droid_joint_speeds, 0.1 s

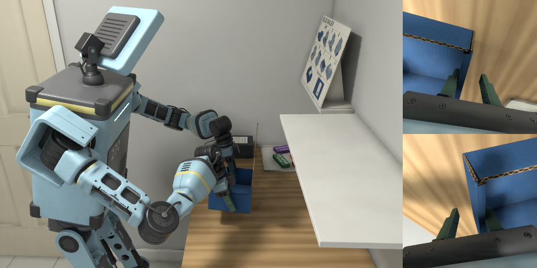R joints 65 17 -66 101 35 -98 67, 488 -49 113, 38 0 -92, 1 100 1, 45. L joints 55 39 -50 105 51 -87 45, 493 204 94, 26 -14 -95, 8 99 -13, 41. Torso joints 500. Base. Camera 501 -1133 865, -9 91 -41, 100 8 -4

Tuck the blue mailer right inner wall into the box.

[0.00, -0.02, -0.02, -0.02, -0.02, 0.02, 0.00, 0.60, -0.01, 0.01, 0.01, -0.03, 0.01, 0.03, -0.03, 0.64, 0.000, 0.000, 0.000, 0.00]
